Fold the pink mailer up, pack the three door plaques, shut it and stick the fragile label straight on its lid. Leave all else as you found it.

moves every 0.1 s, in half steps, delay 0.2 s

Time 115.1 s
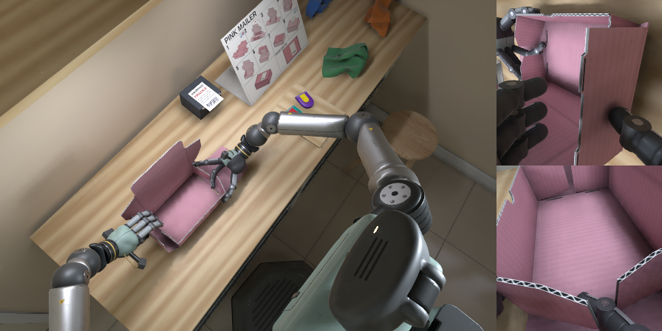C566 R483785354436540435431506572126t500431644i523596635m500604628r477502644e599725381 L436760309547569555455572447053t500535644i523465647m500465646r477465647e433686202

Ri500493505r500508501 L436518424498500500500
Ri500493506r500508503 L444534434496500501500
Ri500496503r500509505 L451552443495500503500
L475572469495500505500
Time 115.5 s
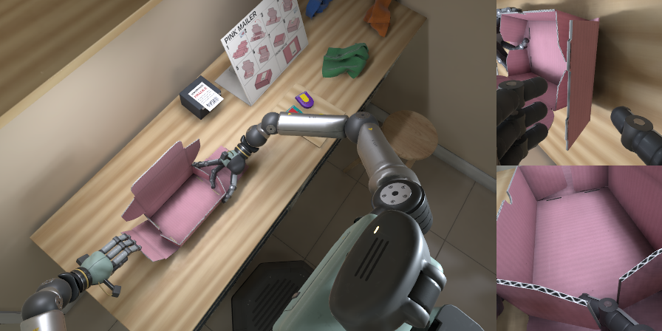C566 R483785354436540435431506572126t500431644i523596635m500604628r477503642e599725381 L422763292547569555456573447055t500537645i523465647m500465646r477465647e434684194

Ri500503497r500501503 L499586496493500505500
Ri500502498r500501503 L529560533500500502500e495526528
Ri500498502r500501503 L551526559507500495500
Ri500493506r500503504 L563500570514500488500
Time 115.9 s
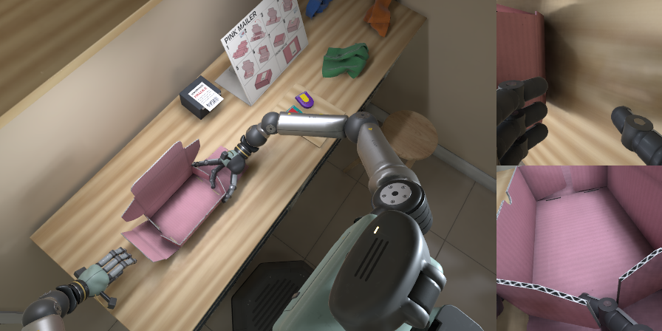C566 R483785354436540435431506572126t500431644i523597633m500604628r477503643e599725381 L418779287545572553454570445055t500538645i523465647m500465646r477465647e434689197

Ri500493505r500505504 L561494567519498483500
Ri500492506r500508505 L551494558517498487500
L541492546511500494500r500499500
L536484539508500499500
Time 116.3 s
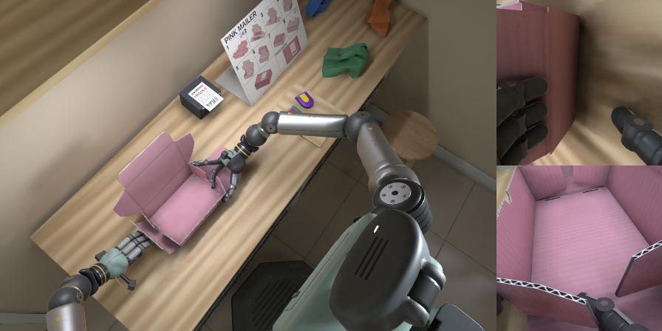C566 R483785354436541435431506572126t500430644i523596635m500604628r477501644e599724381 L430779302552561560461579453055t500537645i523465647m500465646r477465647e434695201

L533476532508500503500
L531468532508500514500r500498500
L533466532507500519500
L533472534504498521500e495482503
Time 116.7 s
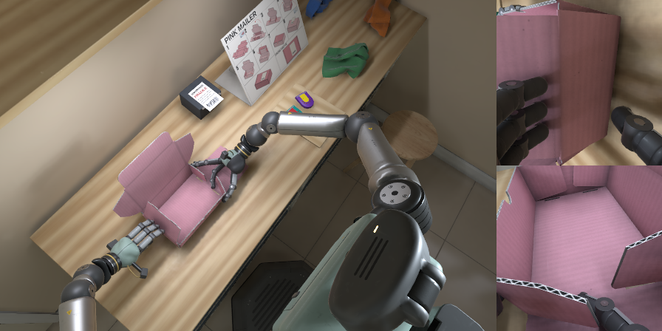C566 R483785354436540435431506572126t500431644i523595636m500604628r477501644e599724381 L438775310551558564460581458055t500537645i523465647m500465646r477466646e434698201

L531484532501498520500
L519492521
L509498508501500504500
Li500498500
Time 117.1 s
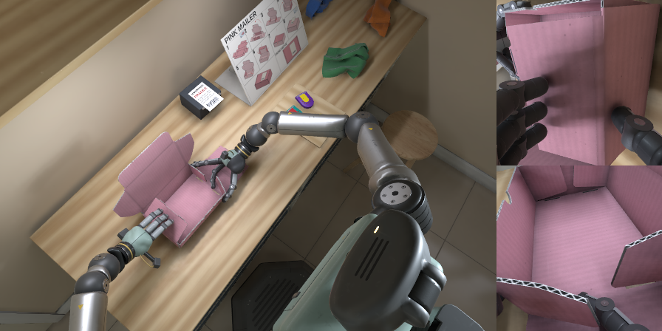C566 R483785354436540435431506572126t500431644i523595636m500604628r477502644e599724381 L444770317542563565449576459056t500538645i523465647m500465646r477464646e434694200

Lt500497499
Ri500505496r500504500
Ri500513488r500506500
Ri500515486r500509500 Lt500497500i500501500m500501500r500501500
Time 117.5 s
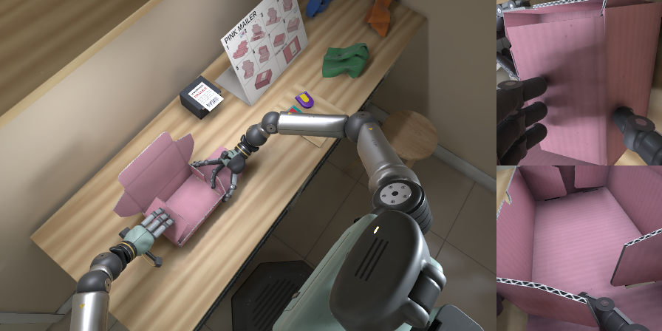C566 R483785354436541435431506572126t500431644i523595636m500604628r477502644e599724381 L444770317541563566448575459057t500539645i523464646m500465646r477464646e434694200

Ri500511489r500510502 Lt500494500i500503500m500503500r500503500
Ri500502498r500511505
Ri500496504r500506505 Li500504500
Rr500501504
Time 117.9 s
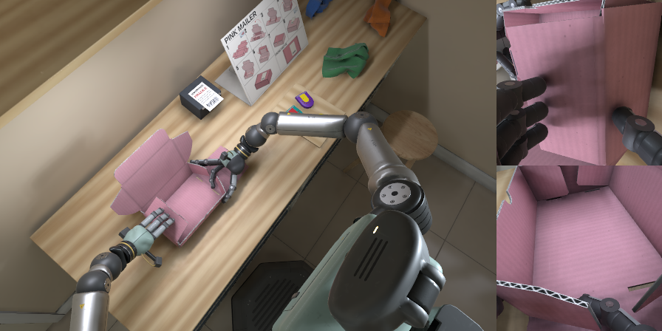C566 R483785354436540434430507572126t500431644i523608623m500604628r477504641e598725381 L444770318541563566448575460054t500538645i523464646m500466647r477466646e434694200

Lt500497500i500503500
Li500502500
Lt500498500m500499500r500499500
Ri500499501r500502502 Lt500499500i500501500
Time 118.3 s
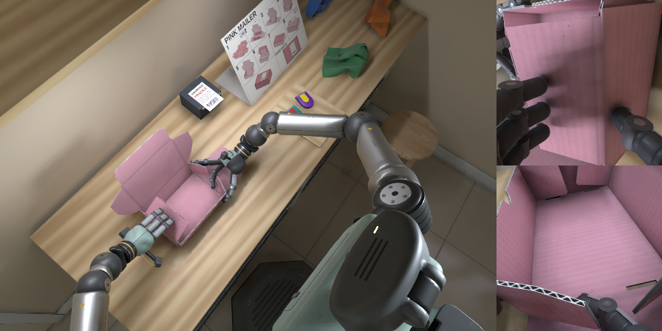C566 R483785354436541435431506572126t500430644i523604628m500604628r477502643e598724381 L444770318541563566448575460053t500537645i523465647m500467647r477467647e434694200

Rr500504504
Rr500506505
Rt500498500 Lt500499500m500499500r500499500
Rt500496500r500509505
Rt500495500r500511505
Rt500498500r500513505
Rt500501500r500515505
Rt500503500r500517506
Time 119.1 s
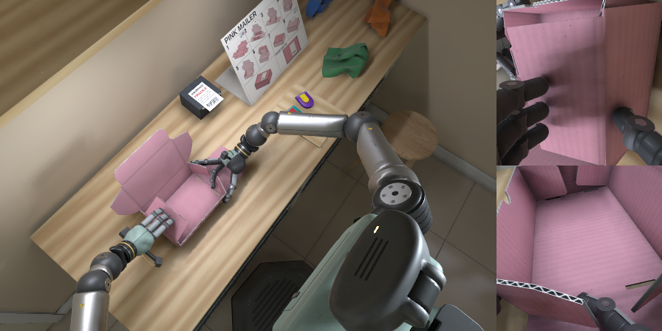C566 R483785354436541435431506572126t500426644i523603629m500604628r477502644e598724381 L444770318541563566448575460055t500539645i523465646m500466646r477466646e434694200

Rr500518506 Lt500498500
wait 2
Rr500515506
Rr500514505
Rr500513505
Rr500511505
Rr500496497
Rr500492494
hold
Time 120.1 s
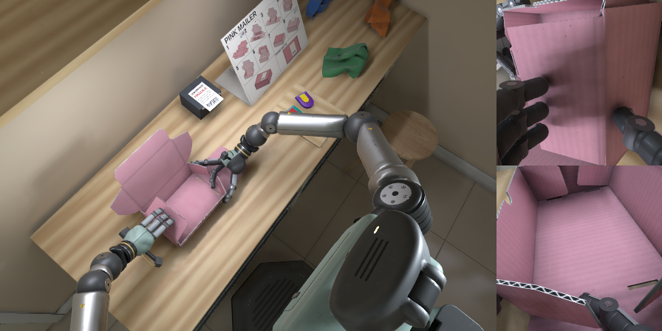C566 R483785354436541434430507572126t500429644i523603629m500604628r477504643e598724381 L444770318541563566448575460055t500539645i523466646m500466646r477466646e434694201

Rr500494496
Rt500501501r500495497
Rt500502501i500498502r500496497
Rt500503501i500496503r500496496
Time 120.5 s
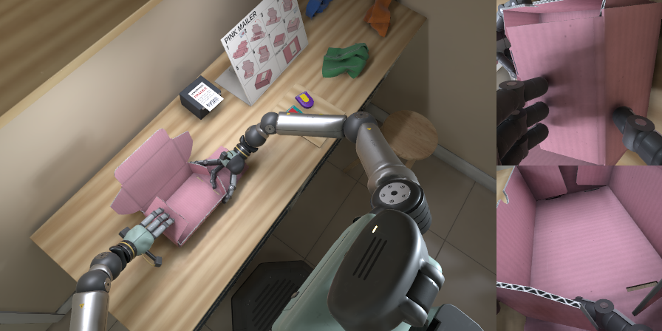C566 R483785354436541434431507572126t500428644i523603628m500604628r477498638e598725381 L444770318541563566448576460055t500539645i523465646m500466646r477466646e434694200

Rt500504501i500494505r500496496
Rt500505501i500493506r500496496
hold
hold
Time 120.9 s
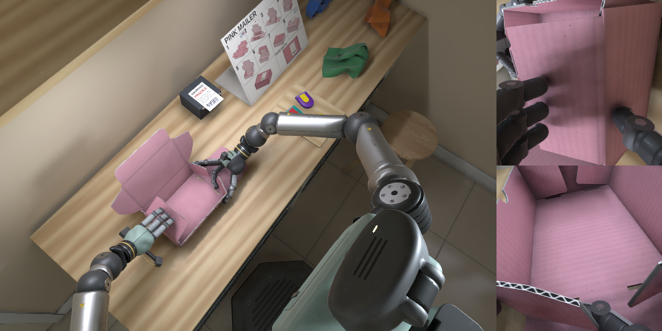C566 R483786354436541435431507572126t500429644i523602630m500604628r477494634e598725381 L444770318541563566448576460055t500539645i523465646m500466646r477466646e434694200

Rt500498500i500502498
Rt500497499i500502498
Rt500496501i500501499r500500501
Rt500499501i500497503r500500501
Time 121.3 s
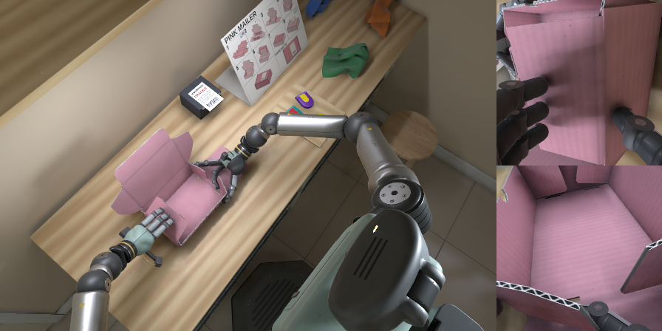C566 R483786354436541435431507572126t500429644i523601630m500604628r477492632e599725381 L444770318541563566448576460055t500538645i523465646m500466646r477466646e434694200

Rt500504503i500494506 Lt500499500
hold
Rt500505503i500493506
Rt500503502r500500499
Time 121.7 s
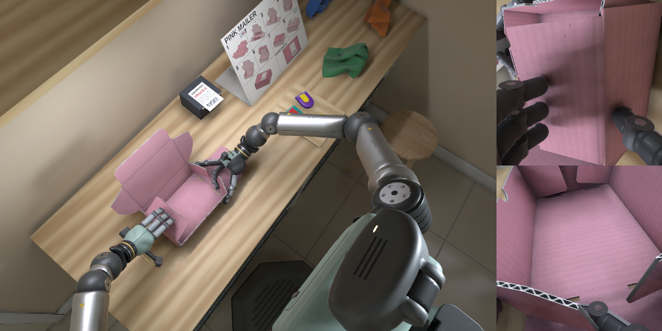C566 R484786354436541435431507572126t500426645i523601631m500604628r477492633e598725381 L444770318541563566448576460055t500538645i523465646m500466646r477466646e434694200

R500502498t500501500
hold
hold
Rt500488494i500507494
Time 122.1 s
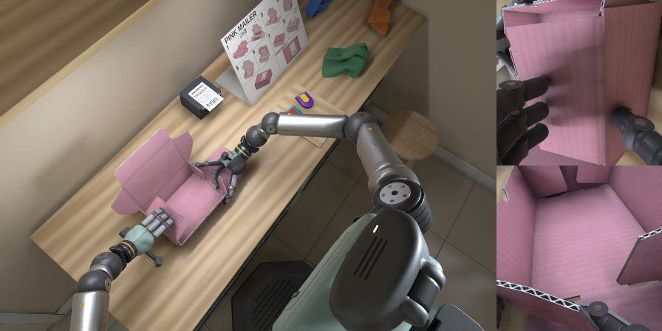C566 R484786354436541435431507572126t500426645i523599633m500604628r477492632e599725381 L444770318541563566448576460055t500538645i523465646m500466646r477466646e434694200

Rt500489495i500511490
Rt500491495i500511489
Rt500495497i500505495
Rt500499499i500498502
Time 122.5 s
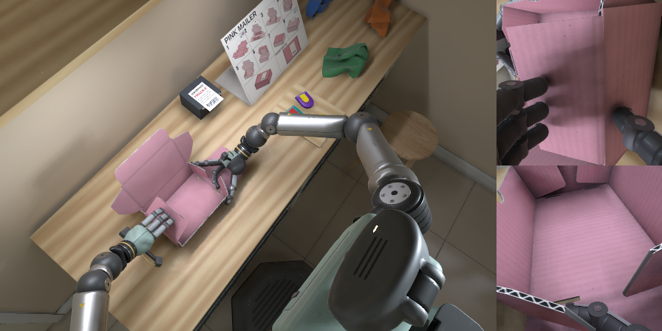C566 R483786354436541435431507572126t500418641i523605627m500604628r477492631e598725381 L444770318541563566448576460055t500538645i523465647m500466646r477466646e434694200

Rt500501501i500495505
Ri500495505
R500502500
R495504503
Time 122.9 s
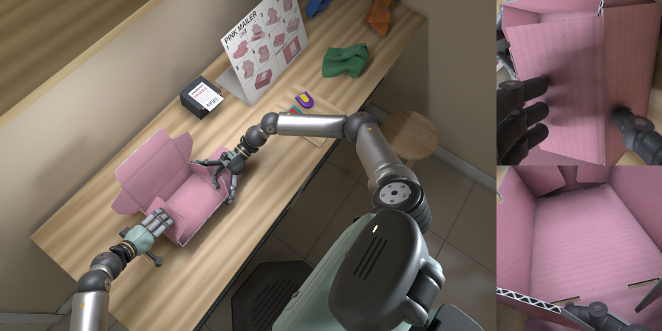C566 R483786354436541435431507572126t500416640i523605627m500604628r477492631e598725381 L444770318541563566448576460055t500538645i523465647m500466646r477466646e434694200

R491506507
R486506510
R486506510500498500500t500502501
R489506504500494500500t500503502
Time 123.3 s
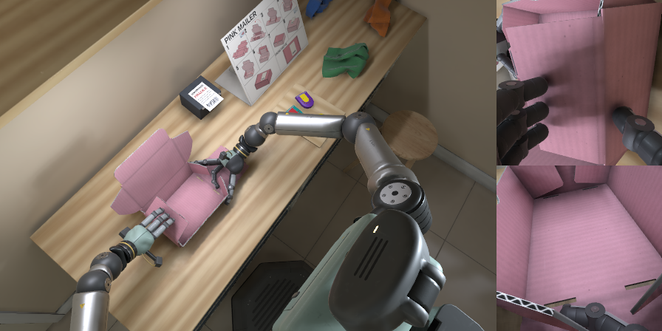C566 R482786355437541434430507572126t500416640i523603629m500604628r477489630e597725381 L444770318541563566448576460055t500538645i523465646m500466646r477466646e434694200

R492506501500490500500 L502500500
R492506497500488500500r500504503
R493506495498488500500
R498504489498490500500i500495504
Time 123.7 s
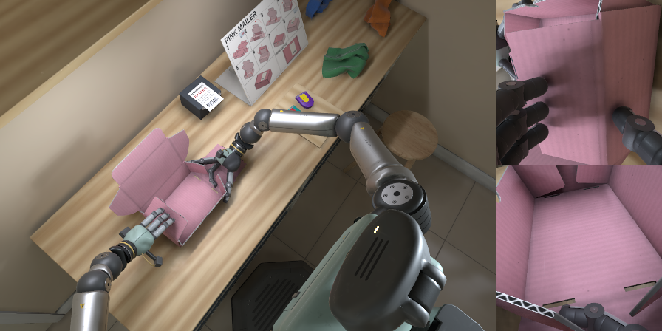C566 R480787356440541431427506568126t500415640i523604628m500604628r477489629e591724381 L444770318541563566448576460055t500538645i523465647m500466646r477466646e434694201

R500504486500492500500 L502498502500500500500
L502498502
Ri500494506
hold
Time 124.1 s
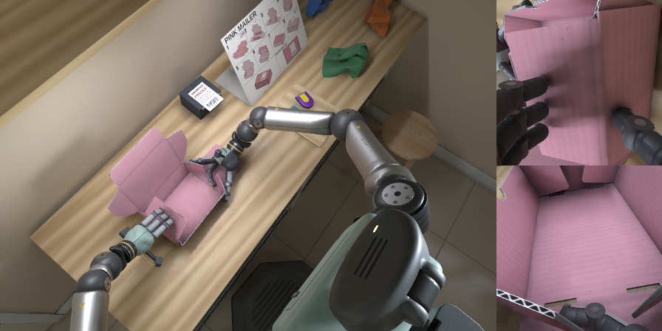C566 R480786356443541429424507564126t500417641i523606625m500604628r477490629e587723381 L444770318541563565449575459055t500538645i523465647m500466646r477466646e434694201

R500506488
Ri500488510m500498502r500502502 Lt500498500
Ri500487511
hold
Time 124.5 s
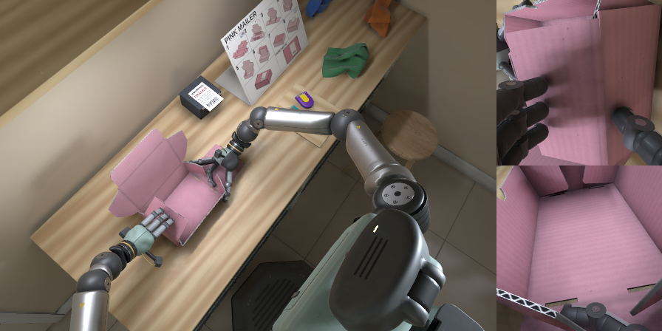C566 R480786355443541429424507564126t500418642i523606626m500604628r477490630e587723381 L444770318541564565449575459055t500539645i523465647m500466646r477466646e434694201

hold
Ri500489510
hold
hold
hold
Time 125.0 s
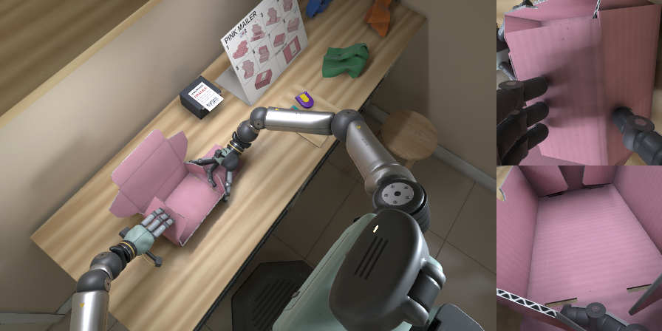C566 R480786355443541429424506565126t500418642i523605627m500602630r477490629e588723381 L444770318541564565449575459055t500539645i523465647m500466646r477466646e434694201

hold
hold
Rt500488492i500502497m500502498r500501500
Rt500484488r500501500
Rt500481485i500500499r500500501
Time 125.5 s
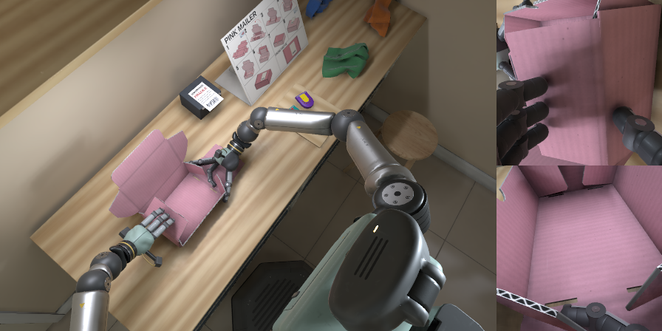C566 R480786355443541429424506565126t500417641i523605627m500602630r477490629e588723381 L444770318541564565449575459055t500539645i523465647m500466646r477466646e434694201

Rt500489491i500496503m500502498r500500501
Rt500495496i500498502
Ri500498502
Ri500496504
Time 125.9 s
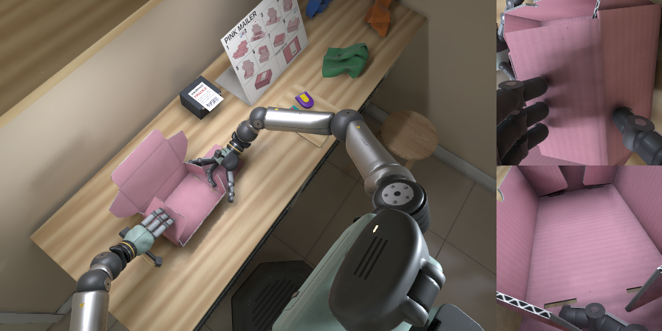C566 R480787355443541429424506565126t500400629i523605626m500602630r477489629e587723381 L444770318541563565449575459055t500538645i523465647m500466646r477466646e434694201

Ri500493507
hold
hold
R501502494500498500500
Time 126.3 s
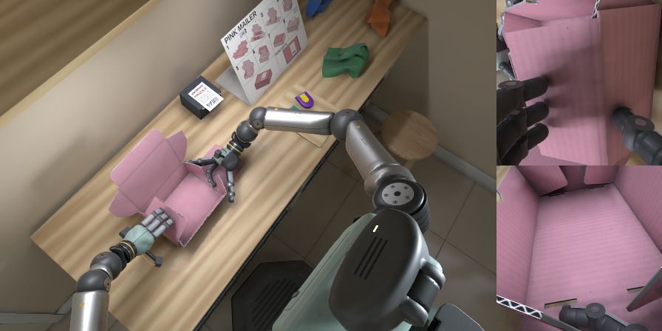C566 R480787355443541429424506564126t500399628i523607625m500602630r477489629e587723381 L444770318541563565449575459055t500538645i523465647m500466646r477466646e434694201

R500498500500500500500i500499501
R501496506i500502498
R500494510
R498494514500494500500 Lt500499500
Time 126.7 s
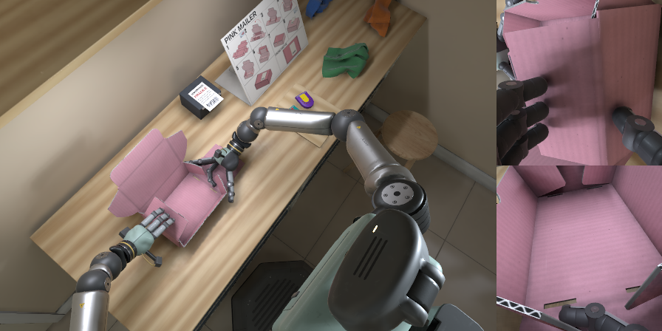C566 R480786356442541429425506565126t500399628i523605626m500602630r477489629e588723381 L444770318541563565449576459055t500538645i523465647m500466646r477466646e434694201

R497496516500494500500t500501501i500500499 Lt500499500m500499500
R495498517500494500500t500504503i500497502
R497500516498494500500t500505504i500497503
L502500498
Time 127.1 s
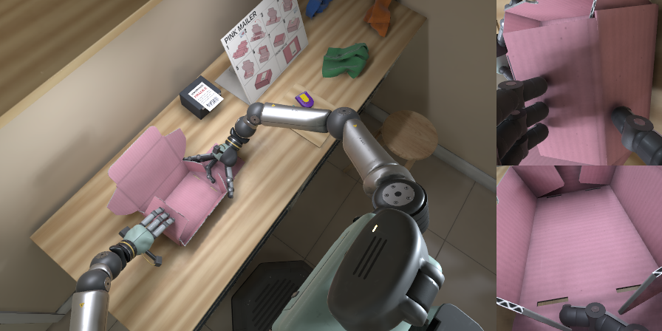C566 R479786359445541427422507563126t500400629i523606625m500602630r477490629e584721382 L444770318541563566449576460054t500537645i523465647m500466646r477466646e434694201

R502498502t500503502
Ri500499501 Li500501500
hold
hold
hold
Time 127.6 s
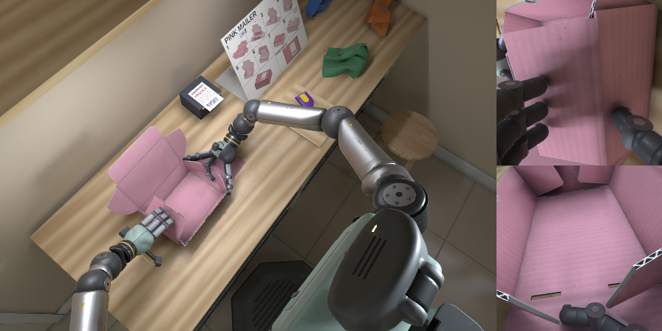C566 R478786361446540426421507561126t500405632i523604628m500602630r477490629e580719382 L444770318541563566449576460054t500537645i523464647m500465646r477466646e434694200

R502498498
R504496499
hold
R504498499
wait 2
R502502498 Lt500501500i500499500m500499500r500498500
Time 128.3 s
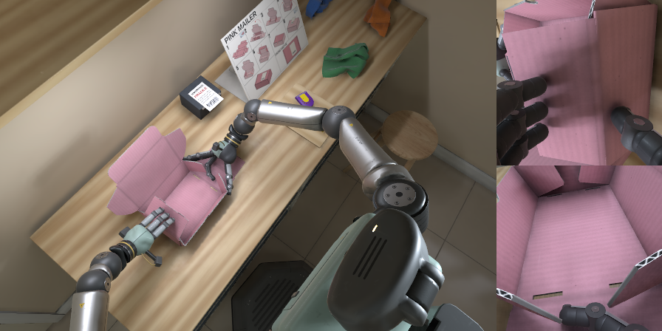C566 R479786361446541426421507561126t500406633i523603628m500602629r477490629e580719382 L444770318541563566449576460054t500537645i523464647m500465646r477466646e434694200

R502508498 Lt500505500i500495500m500494500r500493500
R502510498 Lt500511500i500490500m500489500r500489500
R502510498 L499500496498498498500t500511500i500489500m500488500r500489500
L483502481494492489500i500490500m500492500
R503510496500500498500 L468504462489486480500t500505500i500493500r500496500
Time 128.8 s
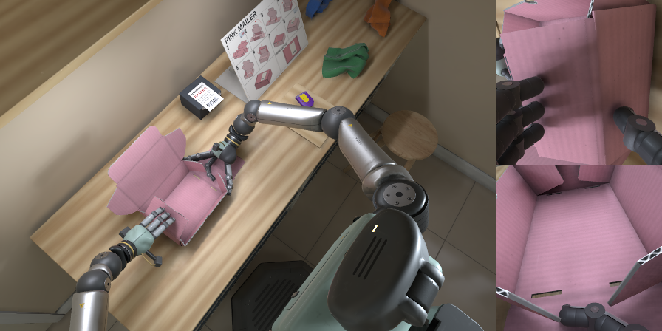C566 R479786361446540426421507561126t500406633i523603628m500602629r477489629e580720382 L444770318541563566449576460063t500541645i523460647m500460647r477460647e434694200

L460504448489484480500
R505508497 L461502443490488486500i500498500
L464496439491494494500
L465494433492498501500i500501500
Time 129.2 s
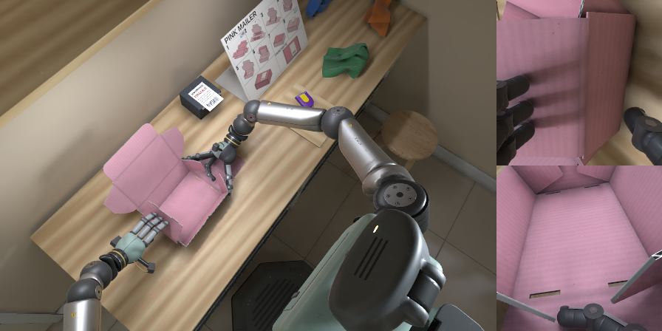C566 R478787361446541426421506561126t500405633i523603628m500602629r477488628e579720382 L438771310543562565462578451079t500549645i523450647m500452647r477453647e435694196

L467494431493500505500i500502500
L469490434493500505500
L479468456484502509500i500502500
L489444480475502516500e497454508
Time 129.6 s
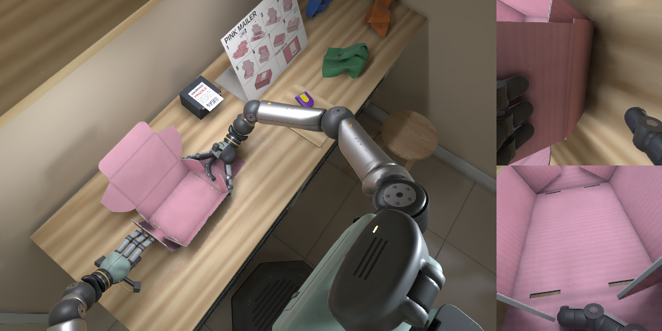C566 R478787361446541426421506561126t500405633i523603628m500602629r477488628e579720382 L430771296542565563464576445079t500549645i523450647m500452647r477452647e437692188

Rt500501501 L497432495470500521500e489446518
L499430496468500523500e493448531
L497432493468502521500e489452541
L497436495473502518500e491452543
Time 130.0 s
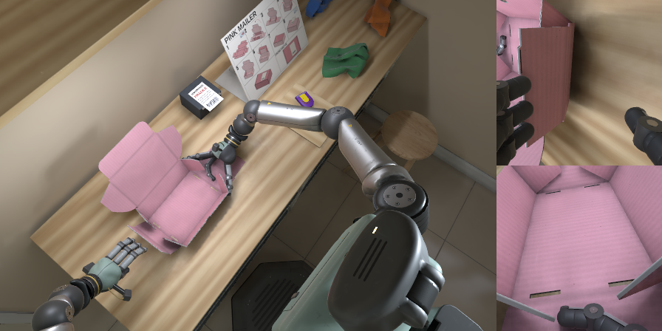C566 R478787361447541426421506561126t500405633i523603628m500602629r477488628e579719382 L426761289534578552457562435079t500550645i523451647m500452647r477452647e437683186

Rt500501501 L498458498482500511500
Rt500502502 L502484500
L502498500498500502500
Rt500503502
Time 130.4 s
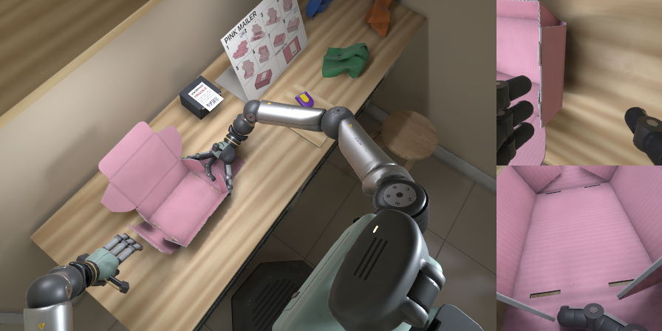C566 R478787361447541426421506561126t500406633i523603628m500602629r477488628e579720382 L425749288524590536450543425080t500550645i523452647m500452647r477452647e435674192

Rt500503501
L502498500
Rt500501499
hold
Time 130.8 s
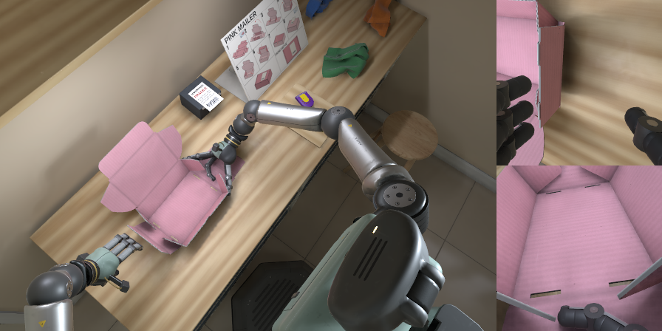C566 R478787361447541426421506561126t500407634i523603628m500602629r477488628e579720382 L425749288523591535450542424080t500550645i523452647m500452647r477452647e435674192

Rt500501501 L502498502
hold
hold
hold
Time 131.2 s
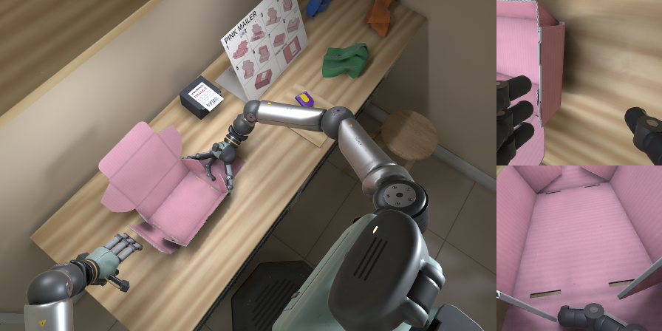C566 R478787361447541426421506561126t500407633i523603628m500602629r477488628e579720382 L425749288523591535450542424080t500550645i523452647m500452647r477452647e435674193

hold
L531496534488500508500
L557496569477502516500
L570494589472502520500e488460638
L568496591473500518500e503446647
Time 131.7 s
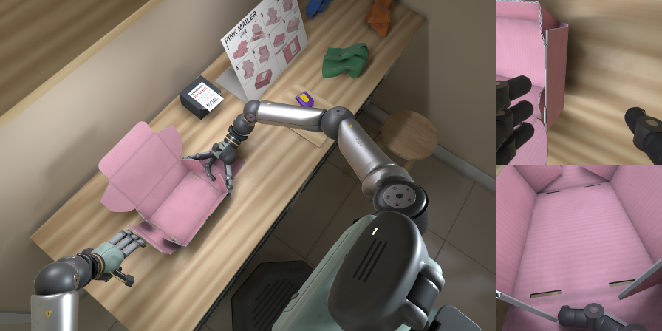C566 R478787361447542426421506561126t500408634i523603628m500602629r477489628e579720382 L429749292520593530448536422080t500550645i523452647m500452647r477452647e435673196

L565502584479500515500e516452641
L563506584484500511500e528460635
L559510583488500508500e535470626
L557516583490500508500e542488623
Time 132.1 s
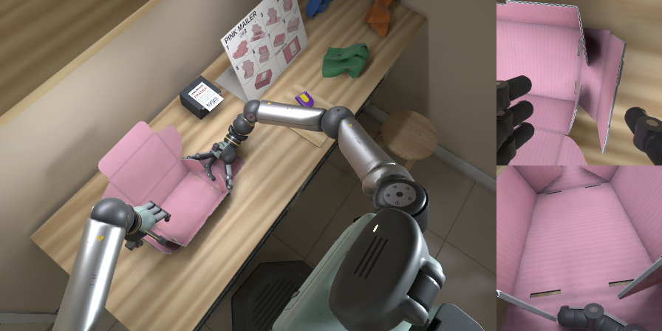C566 R478787361447541426421506561126t500407634i523603628m500602629r477488628e579720382 L443749311509599513445515418080t500550645i523452647m500452647r477452647e435663226

L553530578490500508500e543510615
L547548567491500507500e543524603
L529572542
L515592519498500502500
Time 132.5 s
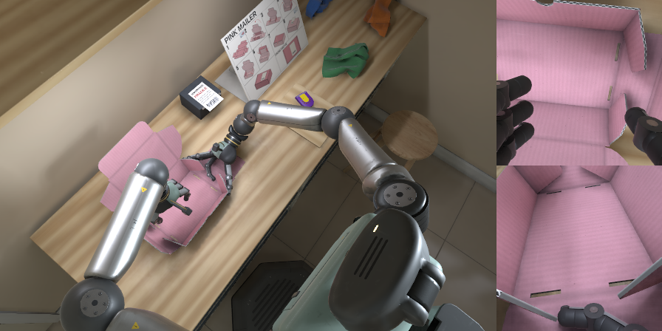C566 R479787361447541426421506561126t500408634i523603628m500602629r477488628e579720382 L455754329503600504444505417080t500550645i523452647m500452647r477452647e443660252

Rt500499499 L505596505
Rt500499500 L502594502
Rt500501501 L500580500
Rt500502502 L502564498500500502500
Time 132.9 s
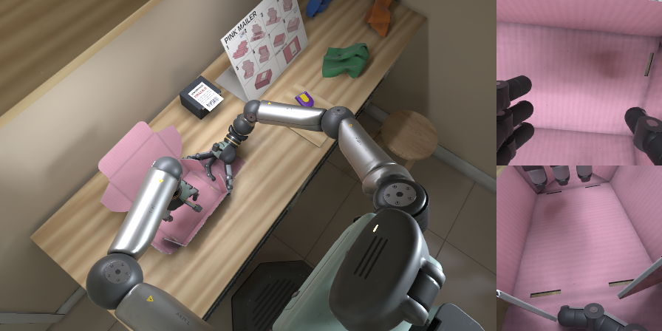C566 R478787361447541426421506561126t500407634i523603628m500602629r477488628e579720382 L458774333502600501444502417080t500550645i523452647m500452647r477452647e447671264

Rt500503503 L502544498
Rt500504503 L500530500
L500524498
R504506501t500503501 L501522496
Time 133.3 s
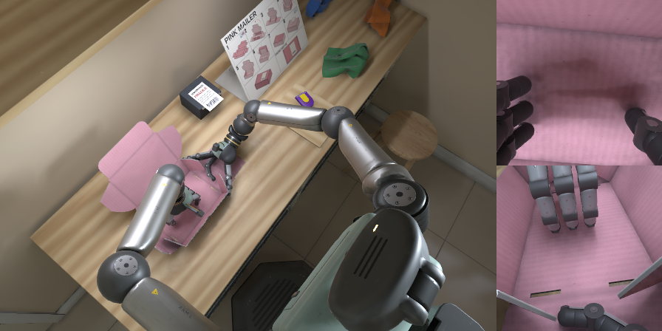C566 R479787361447541426421506561126t500407635i523603628m500602629r477488628e580720382 L458787334501600501444501417080t500550645i523452647m500452647r477452647e448680267

R506492515t500501499 L499518496
R510478534t500499497 L499518496t500499500
R514474549500494500500t500496497
R515480551500488502500
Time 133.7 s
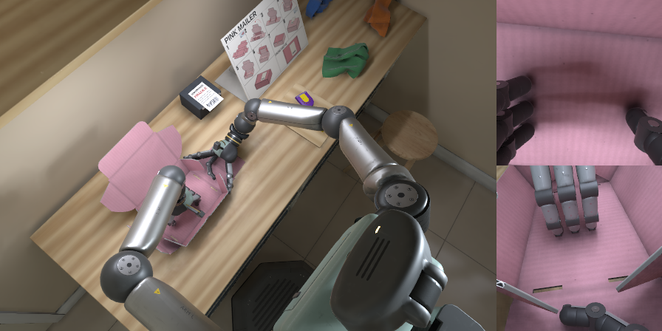C566 R480785363447541426421507561126t500410635i523603628m500602629r477490629e579719382 L459789334501600501444501417080t500550645i523452646m500453646r477453646e449682268

R507486554502486502500
R498492559502486502500t500499500e402464477 Lr500498500
R487492563502488502500 Lt500498501m500498501r500498501
R486492556504488503500
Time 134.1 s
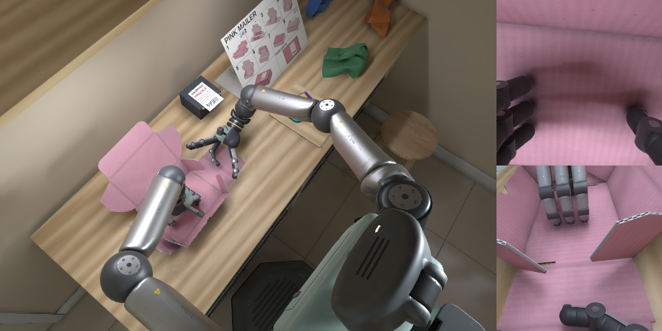C566 R482782375452540422416505555126t500406633i523603628m500602629r477490629e569711382 L459789334501600501444502417080t500551645i523452646m500453646r477453646e449682267

R491492531504490503500 Lt500497501
hold
Lr500498500
hold
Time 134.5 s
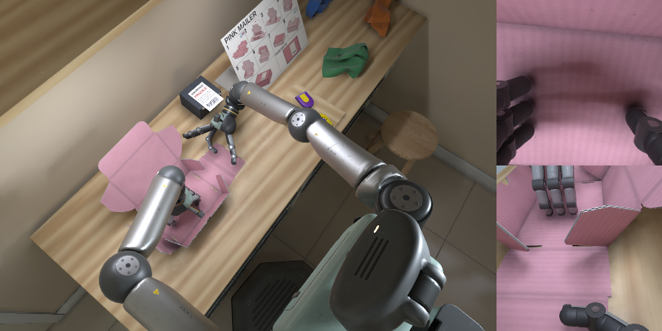C566 R481781385458541419412503548126t500406633i523604628m500602629r477490629e552711374 L458789334501600501444502417080t500550645i523452646m500452647r477452647e449682267

hold
Lm500498500
R499500496
hold
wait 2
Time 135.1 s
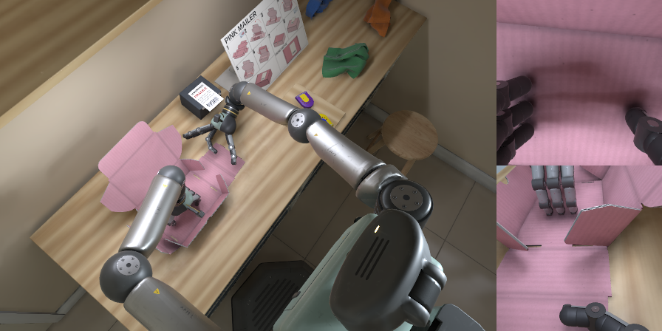C566 R480781385457541419412503548126t500406633i523604628m500602629r477490629e552712374 L458789334501600501444501417080t500550645i523452646m500452646r477452646e449682267

Rt500501501i500490508m500500499r500507507
Lr500498501
Rm500501499r500507507 Lt500497501
Rm500504497r500506506
Rr500505505
Rm500501498r500505505 Li500501500
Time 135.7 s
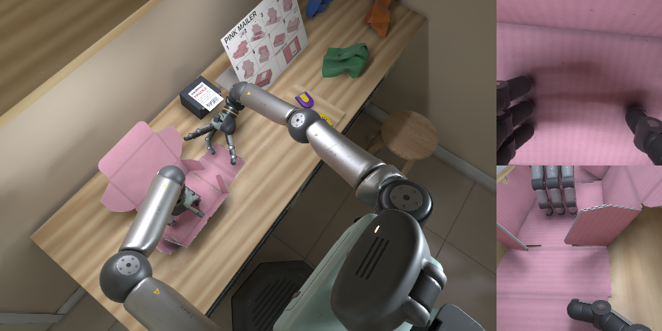C566 R480781385457541419412503548126t500406634i523595635m500599632r477496636e552712374 L458789334501600501444501417080t500550645i523452646m500452646r477452647e449682267

Rm500499501r500505504
Rr500503503
Lr500497500
hold
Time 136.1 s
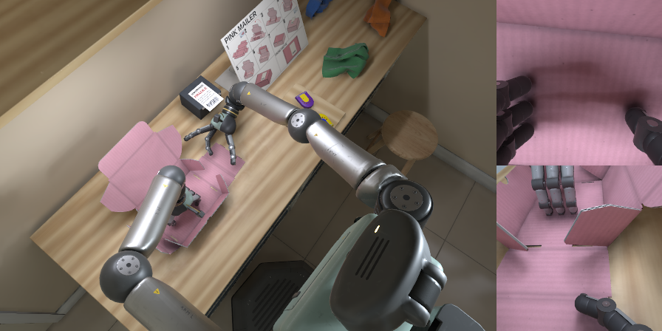C566 R480781385457541419412503548126t500407634i523594636m500602630r477503643e552712374 L458789334500600501444501417080t500550645i523452646m500452647r477452647e449682267

hold
R490500478497500493500 Lt500497500
R479502458494498489500 Li500501501
R471502446495494491500
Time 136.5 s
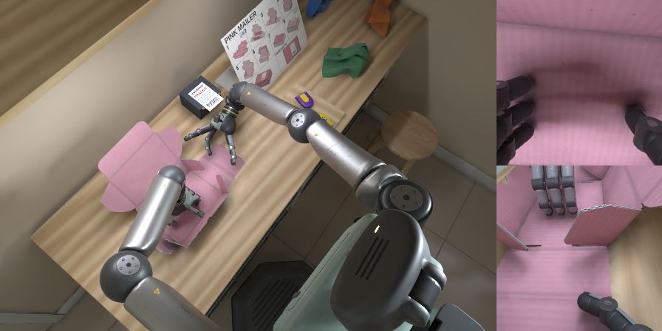C566 R480781385457541419412504548126t500407634i523594636m500601630r477504644e552712374 L458789334500600501444501417080t500550645i523452646m500452646r477452646e449682267

R466500448497492495500m500500499
R464498449497490495500
R472500451499492496500m500500499
R496502451m500501500 Lm500499501r500498501
